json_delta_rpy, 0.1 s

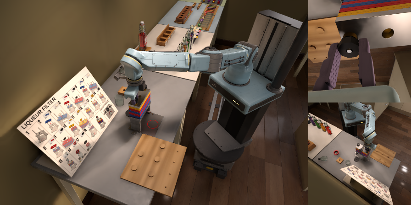R 745 -3 1059, -1 0 -100, -71 -70 0, 27. Base. Camera 1024 636 1689, -37 -62 -69, -87 50 1

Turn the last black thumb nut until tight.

{"arm": {"position": {"x": -0.3, "y": -0.5, "z": 0.0}, "grip": 0.58}}
